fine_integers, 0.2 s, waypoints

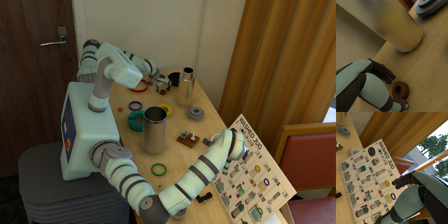R 489 -386 347, 0 0 -100, 88 47 0, 81, tips 13 -10 103, 18 89 104, 3 90 105. L 519 429 24, 2 7 -100, -100 0 -2, 47, tips 13 -9 105, 17 -69 106, 3 -68 105. Base. Camera -42 -1066 1290, 28 69 -67, 95 -31 7
48884,-38570,34667,-16106,-26947,69,8060,1268,-1043,10327,1783,8906,10425,339,8968,10526,51910,42859,2378,-21714,21720,540,4651,1275,-906,10471,1742,-6859,10553,325,-6775,10548,0,0,0

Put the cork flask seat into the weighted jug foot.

48861,-38567,34683,-16106,-26948,72,8060,1258,-1031,10331,1785,8896,10429,337,8961,10529,51873,42823,1681,-21708,21720,539,3808,1275,-1313,10471,1742,-6343,10553,325,-6263,10548,0,9,3
